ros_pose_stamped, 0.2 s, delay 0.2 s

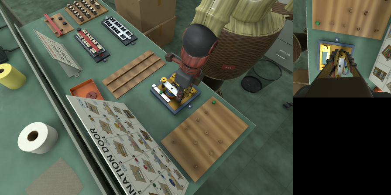R 468 -223 94, 0 0 -100, 90 -43 0, 22. Base. Camera 784 -268 635, -44 -15 -88, -24 97 -4
pose: {position: {x: 0.4678, y: -0.2228, z: 0.0942}, orientation: {x: -0.846, y: -0.533, z: -0.001, w: 0.001}}
gripper: {position: 0.0219}
base: {forward: 0.0000, left: 0.0000, turn_left: 0.000}

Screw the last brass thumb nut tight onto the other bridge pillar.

pose: {position: {x: 0.4681, y: -0.2223, z: 0.0946}, orientation: {x: -0.990, y: -0.138, z: 0.003, w: 0.001}}
gripper: {position: 0.0000}
base: {forward: 0.0001, left: -0.0001, turn_left: 0.000}
